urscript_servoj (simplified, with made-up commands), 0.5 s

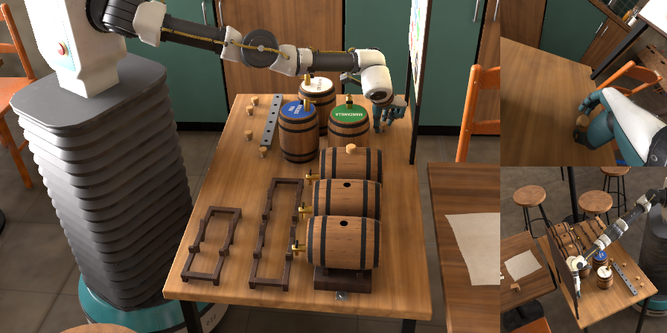R joints 53 47 19 61 -59 -55, 485 -647 22, 0 7 -100, 100 1 0, 36, tips 15 21 124, 24 72 125, 6 73 125, -10 41 64, -22 39 57. Torso joints 318. Base. Camera -731 -1268 918, 57 55 -60, 64 -76 -10
servoj([0.9334, 0.8178, 0.3397, 1.0563, -1.0354, -0.9548])
rq_move(158)
set_thumb([0.015, 0.021, 0.124])
set_index([0.024, 0.072, 0.125])
set_middle([0.006, 0.073, 0.125])
set_ring([-0.010, 0.041, 0.064])
set_little([-0.022, 0.039, 0.057])
set_torso([0.318])
set_base([0.000, 0.000, 0.0000])

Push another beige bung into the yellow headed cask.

servoj([0.9215, 0.8220, 0.3553, 1.0623, -1.0393, -0.9477])
set_index([0.024, 0.073, 0.125])
set_middle([0.006, 0.072, 0.126])
set_ring([-0.010, 0.041, 0.066])
set_little([-0.022, 0.040, 0.059])
set_base([0.000, 0.000, 0.0001])
